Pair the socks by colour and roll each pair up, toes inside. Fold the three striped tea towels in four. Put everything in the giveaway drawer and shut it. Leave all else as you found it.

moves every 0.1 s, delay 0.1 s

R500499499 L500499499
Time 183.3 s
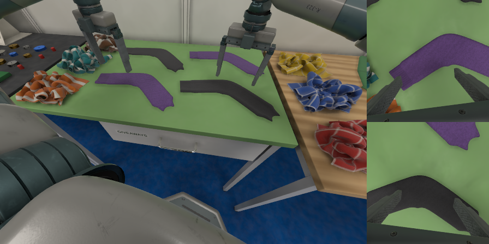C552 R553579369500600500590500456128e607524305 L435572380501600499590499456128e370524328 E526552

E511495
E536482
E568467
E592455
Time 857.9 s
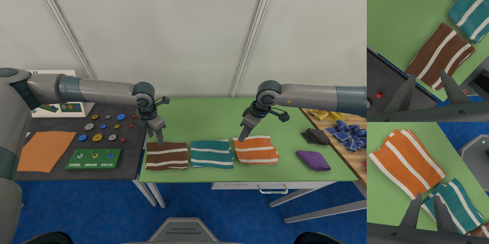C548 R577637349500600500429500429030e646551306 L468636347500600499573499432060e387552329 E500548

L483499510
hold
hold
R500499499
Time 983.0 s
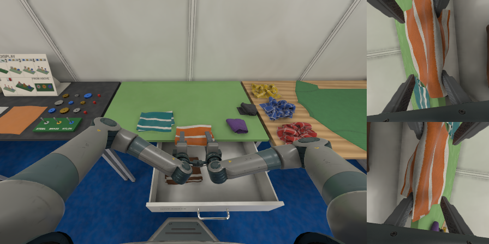C548 R536662369498541591500409541063e617606313 L500662368499541591500591459064e427601330 E500548

R499493490 L500494490
R499494490500500500496 L500494490500500500496
R500495490 L500495490
R500497490 L499496490
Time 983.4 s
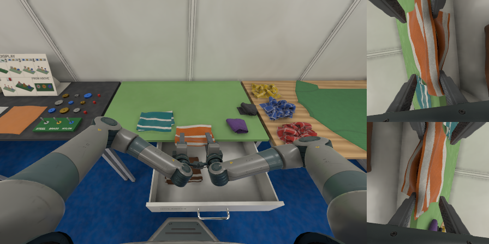C548 R536660366498541591500409541055e617605313 L500660365499541591500591459055e427601331 E500548

hold
hold
hold
hold
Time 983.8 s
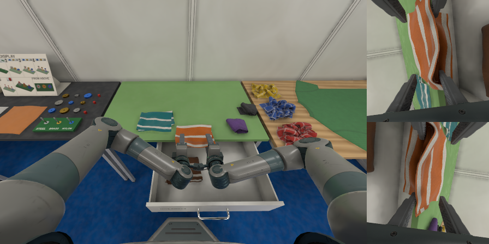C548 R536659363498541591500409541055e617606312 L500659363499541591500591459055e428601330 E500548

hold
hold
hold
hold
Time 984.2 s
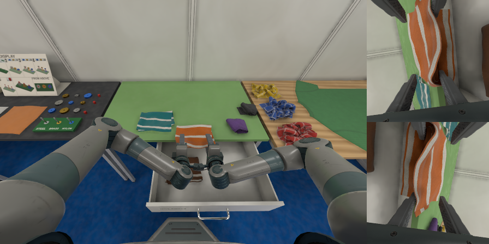C548 R536659363498541591500409541055e617606312 L500659363499541591500591459055e428601330 E500548

hold
hold
hold
hold
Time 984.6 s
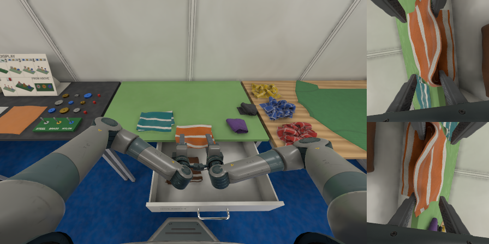C548 R536659363498541591500409541055e617606312 L500659363499541591500591459055e428601330 E500548

R499498498500500499507 L500499497500500500508
R499498491 L500499491
R499497483500500499508 L500499483501499499514
R499498481 L500499481
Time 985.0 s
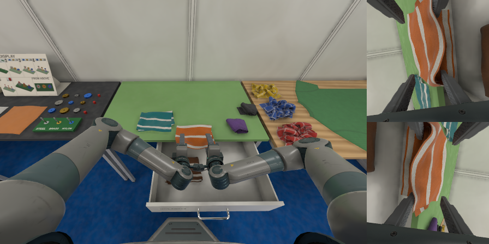C548 R536659361498541591499409541070e617607312 L500659361499541591500591459070e428602330 E500548

R499499483500500500515 L500500483501499499515
R499504490 L499503491
R499509496501500500515 L499509496500500500515e502503498
R500516501 L499516501e502504498
